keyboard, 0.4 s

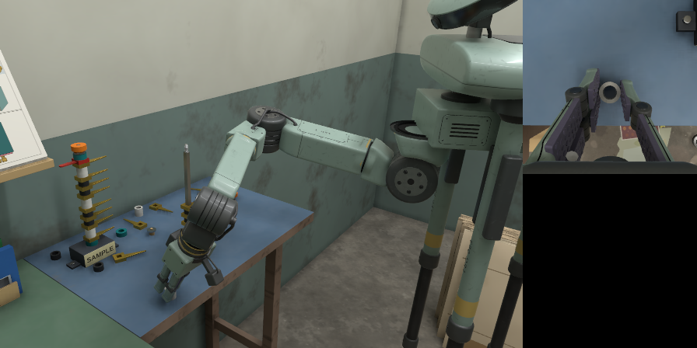R -172 578 763, -39 87 28, 59 0 81, 22. Base. Camera 608, 1 39 92, 100 -3 0

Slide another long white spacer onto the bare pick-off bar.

> r25 w3 x9
